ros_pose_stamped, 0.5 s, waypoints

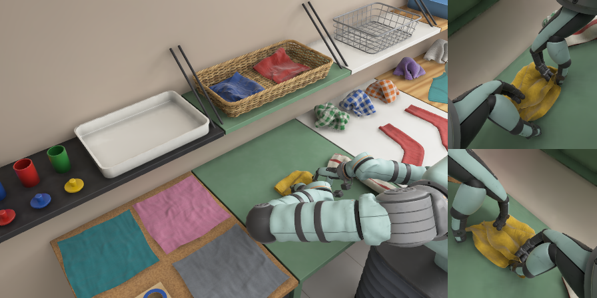R 469 -4 15, 11 22 -97, 98 13 15, 10, tips 13 25 105, 17 48 105, 4 48 105. L 459 82 17, 9 -18 -98, -98 17 -12, 56, tips 13 -6 105, 18 -74 105, 4 -74 105. Base. Camera -146 796 1028, 64 -42 -65, -58 -81 -4
right_pose: {position: {x: 0.4687, y: -0.0041, z: 0.0149}, orientation: {x: -0.648, y: -0.751, z: -0.123, w: 0.030}}
right_gripper: {position: 0.0105}
right_thumb: {thumb_x: 0.0131, thumb_y: 0.0249, thumb_z: 0.1049}
right_index: {index_x: 0.0175, index_y: 0.0477, index_z: 0.1054}
right_middle: {middle_x: 0.0037, middle_y: 0.0481, middle_z: 0.1052}
left_pose: {position: {x: 0.4588, y: 0.0823, z: 0.0168}, orientation: {x: 0.639, y: -0.763, z: 0.098, w: 0.022}}
left_gripper: {position: 0.0555}
left_thumb: {thumb_x: 0.0126, thumb_y: -0.0056, thumb_z: 0.1053}
left_index: {index_x: 0.0177, index_y: -0.0736, index_z: 0.1051}
left_middle: {middle_x: 0.0037, middle_y: -0.0738, middle_z: 0.1055}
base: {forward: 0.0000, left: 0.0000, turn_left: 0.000}

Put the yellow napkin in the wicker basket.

right_pose: {position: {x: 0.4728, y: -0.0040, z: 0.0124}, orientation: {x: -0.648, y: -0.751, z: -0.123, w: 0.029}}
right_gripper: {position: 0.0003}
right_thumb: {thumb_x: 0.0123, thumb_y: 0.0350, thumb_z: 0.1043}
right_index: {index_x: 0.0175, index_y: 0.0391, index_z: 0.1047}
right_middle: {middle_x: 0.0037, middle_y: 0.0406, middle_z: 0.1054}
left_pose: {position: {x: 0.4587, y: 0.0825, z: 0.0139}, orientation: {x: 0.639, y: -0.763, z: 0.100, w: 0.021}}
left_gripper: {position: 0.0584}
left_thumb: {thumb_x: 0.0126, thumb_y: -0.0026, thumb_z: 0.1042}
left_index: {index_x: 0.0177, index_y: -0.0737, index_z: 0.1051}
left_middle: {middle_x: 0.0037, middle_y: -0.0746, middle_z: 0.1052}
base: {forward: 0.0001, left: 0.0000, turn_left: 0.000}
